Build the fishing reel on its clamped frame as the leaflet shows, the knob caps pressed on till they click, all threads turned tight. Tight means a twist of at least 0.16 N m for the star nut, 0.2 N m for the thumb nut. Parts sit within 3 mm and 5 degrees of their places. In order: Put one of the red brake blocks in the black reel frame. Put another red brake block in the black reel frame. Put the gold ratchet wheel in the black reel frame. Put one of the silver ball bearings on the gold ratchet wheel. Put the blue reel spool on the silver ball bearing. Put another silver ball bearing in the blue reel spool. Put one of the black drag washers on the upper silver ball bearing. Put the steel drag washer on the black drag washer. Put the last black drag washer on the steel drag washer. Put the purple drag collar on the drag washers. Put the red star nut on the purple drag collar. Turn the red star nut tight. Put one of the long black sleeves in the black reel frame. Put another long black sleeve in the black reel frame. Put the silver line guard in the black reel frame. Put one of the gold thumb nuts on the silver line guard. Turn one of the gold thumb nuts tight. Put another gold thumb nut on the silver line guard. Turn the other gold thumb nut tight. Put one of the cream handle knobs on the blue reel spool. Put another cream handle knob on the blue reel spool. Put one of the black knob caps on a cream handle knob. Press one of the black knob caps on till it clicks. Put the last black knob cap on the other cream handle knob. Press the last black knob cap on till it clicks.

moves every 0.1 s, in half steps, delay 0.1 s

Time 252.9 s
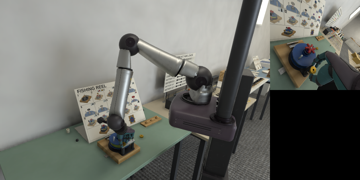C521 R494657456502600504531495595030t515523625i524568625m506568625r490541558l478541552e497526458

R504498500500374500500t500501500l501499503
R504498500500374502500r500500504
R504498500500378502500r500500502l500500502
R504498498500380500500r500500502
R506500498500382500500e494512532
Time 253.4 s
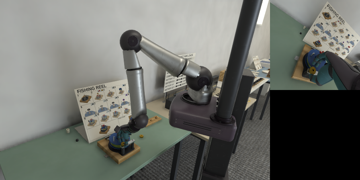C521 R493657456497600504433495574031t515524625i524569626m506569625r490540565l478539558e499522446

R506500498498384500500l500500502
R506500498498384500500e497510588
R506498500498384500500
R504498500498382502500
R504498500496380502500
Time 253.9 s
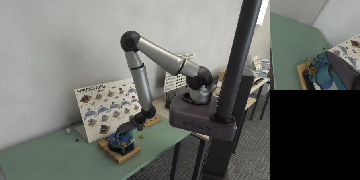C521 R493657455496600501400496504031t515524625i524569626m506569625r490540566l478539559e498523458

R504500502498380500500e519486562
R506500504498380500500
R504500506500380500500e508492518
R504498508500378500500
R502498506500376500500e486510464
